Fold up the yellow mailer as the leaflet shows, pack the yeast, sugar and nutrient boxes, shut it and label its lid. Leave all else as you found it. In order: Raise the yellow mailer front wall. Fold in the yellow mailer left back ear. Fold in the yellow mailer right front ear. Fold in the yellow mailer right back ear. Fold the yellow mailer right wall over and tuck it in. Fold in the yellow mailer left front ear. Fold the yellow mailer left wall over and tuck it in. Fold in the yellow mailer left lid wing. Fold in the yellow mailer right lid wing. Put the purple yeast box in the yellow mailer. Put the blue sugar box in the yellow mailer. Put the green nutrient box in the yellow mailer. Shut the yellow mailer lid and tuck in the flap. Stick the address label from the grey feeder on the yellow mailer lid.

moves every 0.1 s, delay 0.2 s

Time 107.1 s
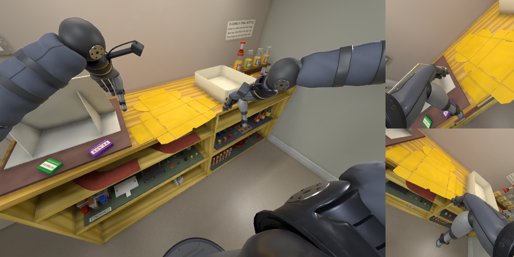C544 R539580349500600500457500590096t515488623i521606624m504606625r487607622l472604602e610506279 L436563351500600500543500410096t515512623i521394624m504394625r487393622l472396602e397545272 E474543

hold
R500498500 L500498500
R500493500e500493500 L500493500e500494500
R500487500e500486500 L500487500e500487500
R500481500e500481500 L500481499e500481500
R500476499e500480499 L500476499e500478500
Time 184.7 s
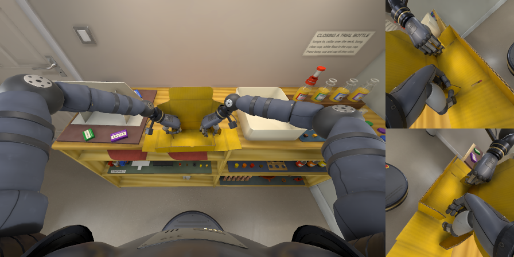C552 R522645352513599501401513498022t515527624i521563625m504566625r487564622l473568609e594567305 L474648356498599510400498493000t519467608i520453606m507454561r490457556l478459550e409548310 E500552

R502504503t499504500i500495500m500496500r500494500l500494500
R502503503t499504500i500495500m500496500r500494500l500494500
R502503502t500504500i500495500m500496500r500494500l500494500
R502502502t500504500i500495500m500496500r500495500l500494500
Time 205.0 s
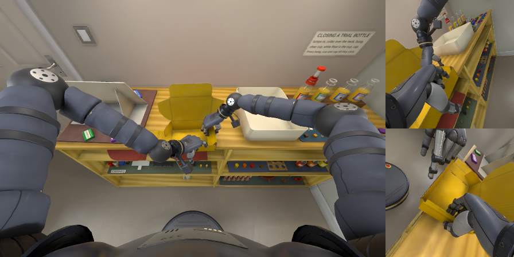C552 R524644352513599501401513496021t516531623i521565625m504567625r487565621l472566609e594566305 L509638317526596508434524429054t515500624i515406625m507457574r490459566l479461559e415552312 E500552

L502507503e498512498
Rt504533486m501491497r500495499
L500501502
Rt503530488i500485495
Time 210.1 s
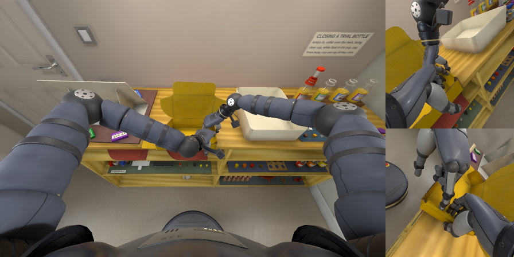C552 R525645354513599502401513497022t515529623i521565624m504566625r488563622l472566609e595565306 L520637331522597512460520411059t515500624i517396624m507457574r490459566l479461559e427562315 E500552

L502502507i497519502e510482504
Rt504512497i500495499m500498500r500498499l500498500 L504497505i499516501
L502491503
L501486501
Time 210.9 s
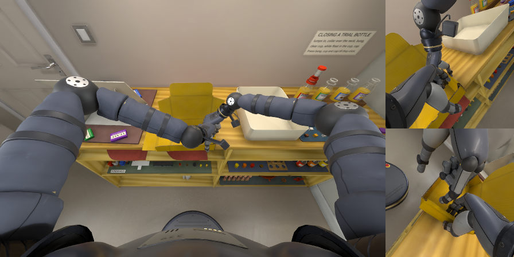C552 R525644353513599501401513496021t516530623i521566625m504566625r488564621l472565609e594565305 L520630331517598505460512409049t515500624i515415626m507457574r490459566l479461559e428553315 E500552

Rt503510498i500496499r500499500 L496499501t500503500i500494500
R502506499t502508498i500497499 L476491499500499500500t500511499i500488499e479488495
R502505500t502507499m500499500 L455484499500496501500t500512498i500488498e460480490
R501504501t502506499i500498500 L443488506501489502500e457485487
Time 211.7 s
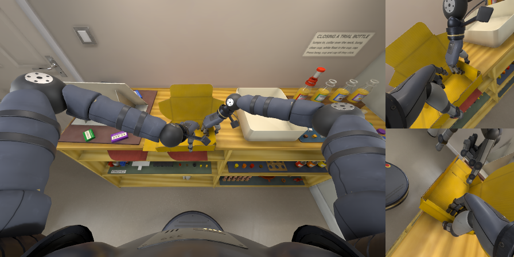C552 R525644353513599501401513496022t517529624i521566625m504566625r488564622l472565609e594565305 L495625334512599510479512403072t515512623i515394623m507457574r490459566l479461559e409547309 E500552

L446505520503474506500e486503493
Rm500499500 L465504513502484504500e493501496
L487502506501494502500
Rt500505499
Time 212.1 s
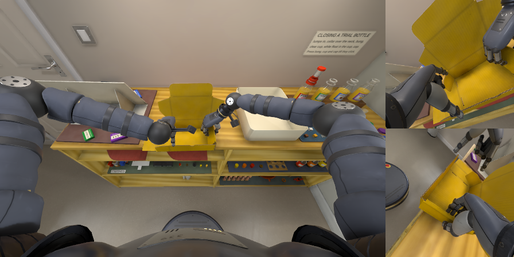C552 R524644353513599501401513496023t517529624i521566625m504567625r487564622l472565609e594565305 L471627343499599515514515402072t515512623i515394623m507457574r490459566l479461559e402548306 E500552

hold
hold
hold
hold
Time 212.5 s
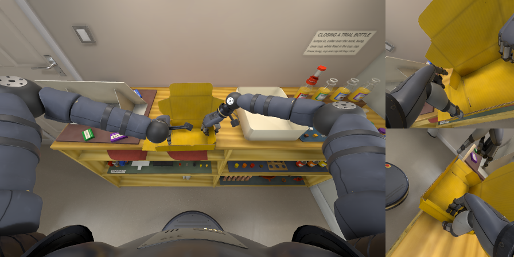C552 R524644353513599501401513496022t517529624i521566625m504567625r487564622l472565609e593565305 L470627343498599516516516403072t515512623i515394623m507457574r490459566l479461559e402548306 E500552

Lt500503499i501496499m499499505r500500501
Lt499511495i502488494m498487524r499499515l500501505
Lt499517490i504478487m497454540r497476541l499494529
Rt499505499r501500500 Lt501519485i505482487m498423529r494435545l494460545
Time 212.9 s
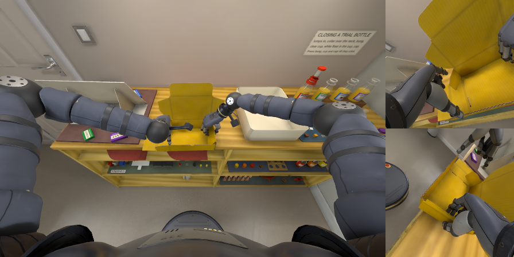C552 R524644353513599501401513496022t517529624i521566625m504567625r487564622l472565609e593565305 L470627343498599516516516403079t515516622i516390622m506455582r490460570l479462561e403548306 E500552

Lt503514488m499426508r498413521l488422525
Lt500507493i502495494l490424499
Lt499503497l496454482
Lr501491494l501483485
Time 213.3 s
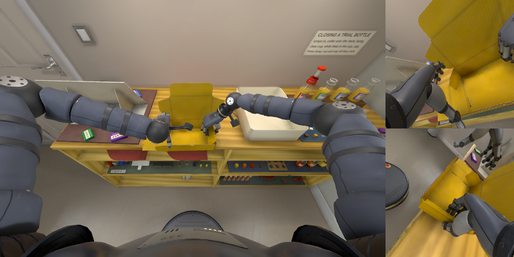C552 R524644353513599501401513496022t517529624i521566625m504567625r488564622l472565609e593565305 L470627343498599516516516403096t516536607i521372609m504374610r486379610l469393599e403548306 E500552

L500502501t500497503i500505504m500503504r501504504l504503503
L502510503500498500500t500489509i500512510m500511510r501510509l503505505
L503519505500496500500t500493506i500501500m501500500r500504504l501501501
L502523505t500492505i500503501m500502500r500504503l501500500
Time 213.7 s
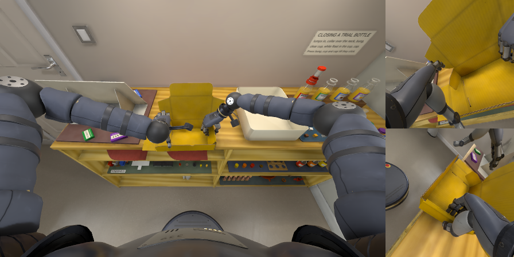C552 R524644353513599501401513496022t516529624i521566625m504567625r488564622l472565609e593565305 L470629344498599516516516403096t515533610i521375611m504374612r488375610l471383592e404549306 E500552

L501522503t500499500i500504503m500505503r500503502l500502501
L500514501i500502503m500504504r500504503
Lt500502499i500502503m500504504e502501501
Li500501500m500499500r500503502l500501501
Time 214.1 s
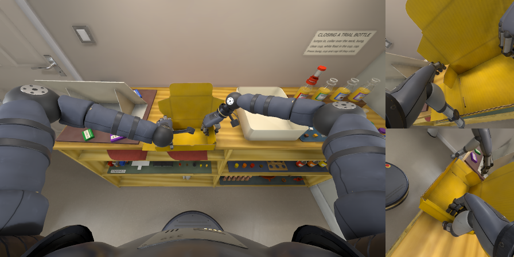C552 R524644353513599501401513496022t516529624i521566625m504567625r488564622l472565609e593565305 L471637345497599516519516403096t515528613i521380615m504379616r488380614l472385594e406555308 E500552

Lt500498501i500503500m500500499r500502501
Rt498504499 Lt500496503i500504502m500502501r500500499l500499500
Lt500495503m500503501r500502501l500502502
Lt500496502i500503502r500503502l500503503
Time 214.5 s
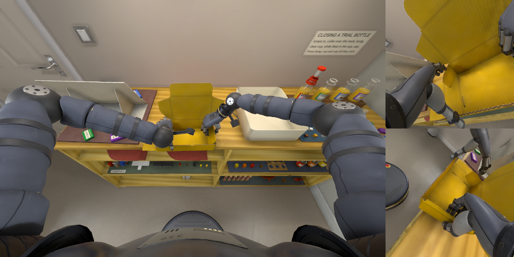C552 R524645353513599501401513496022t516529624i521566625m504567625r488564622l472565609e593565305 L471637345497599516519516403096t515526614i521382615m504379616r488383615l472385594e406554308 E500552

Lt500495502i500503502m500503502r500504503l500505504
L500501501499500500500t500494502i500504502m500503502r500503503
L500503501497500500500t500494503i500504502m500503502r500502502
L500504501496500500500t500503500i500497499m500499500r500495497l500495496
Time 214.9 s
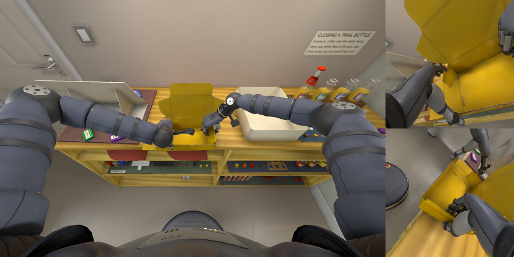C552 R524645353513599501401513496022t516529624i521566625m504567625r488564622l472565609e593565305 L471637345497599516519516403096t515523616i521385618m504382618r488386617l472389598e406554308 E500552

L500504501496500500500t501505498
L500503501t499505498
Lt500501499m501499500
L500501500
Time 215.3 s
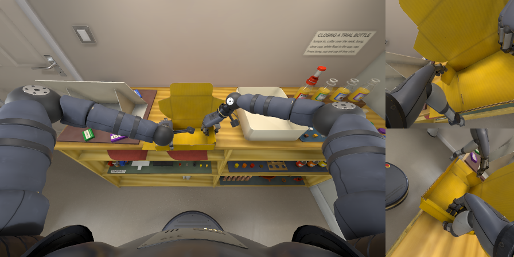C552 R524645353513599501401513496022t516529624i521566625m504567625r488564622l472565609e593565305 L471638345497599511519511402096t515525616i521383617m504382618r488381615l471385594e406554308 E500552

Lt501497501i500505503m500505503r500506504l500505504
Lt500488507i500512507m500512507r500513507l500511508
Li500512507m500512507r500513506l500511508
L500501501t500494504i500511505m500512504r500511503l501509506
Lt501498499i500500499m500498498r500503501l501502501
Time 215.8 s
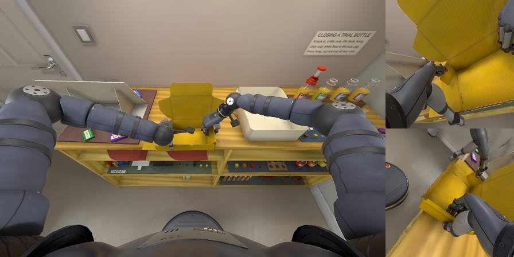C552 R524645353513599501401513496022t516529624i521566625m504567625r488564622l472565609e593565305 L471639344497599511519511402096t514521619i521390622m504389623r488389619l471392600e406554308 E500552

Lt502491501i500502499m500497497
Lt502482503i500505500m500499498l500498499
Lt501483504
Lt501483504i500510504m500509503r500503500l499499500
